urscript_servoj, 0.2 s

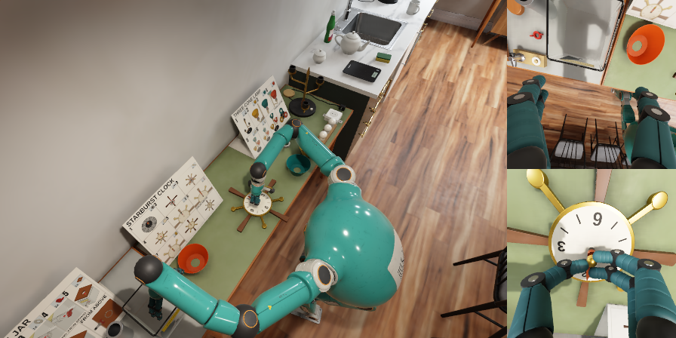R joints 123 62 -79 118 100 -86 -11, 443 -97 56, 0 1 -100, -7 100 1, 2, tips 0 -12 130, 12 10 131, -12 3 129. L joints 158 88 -104 63 -73 114 -84, 519 480 291, 0 0 -100, 0 -100 0, 126, tips 0 75 145, 12 -74 147, -12 -74 147. Torso joints 324. Base. Camera 163 603 1298, 24 -56 -80, -92 -39 0
servoj([2.1443, 1.0827, -1.3731, 2.0546, 1.7411, -1.4969, -0.1914]) # right
rq_move(251) # right
set_thumb([0.000, -0.012, 0.130]) # right
set_index([0.012, 0.010, 0.131]) # right
set_middle([-0.012, 0.003, 0.129]) # right
servoj([2.7509, 1.5440, -1.8223, 1.0997, -1.2764, 1.9811, -1.4689]) # left
rq_move(0) # left
set_thumb([0.000, 0.075, 0.145]) # left
set_index([0.012, -0.074, 0.147]) # left
set_middle([-0.012, -0.074, 0.147]) # left
set_torso([0.324])
set_base([0.000, 0.000, 0.0000])

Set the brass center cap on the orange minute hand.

servoj([2.1389, 1.0811, -1.3755, 2.0571, 1.7346, -1.4929, -0.1885]) # right
rq_move(255) # right
set_thumb([0.000, -0.009, 0.128]) # right
set_index([0.012, 0.002, 0.127]) # right
set_middle([-0.012, 0.004, 0.129]) # right
set_base([0.000, 0.000, -0.0001])
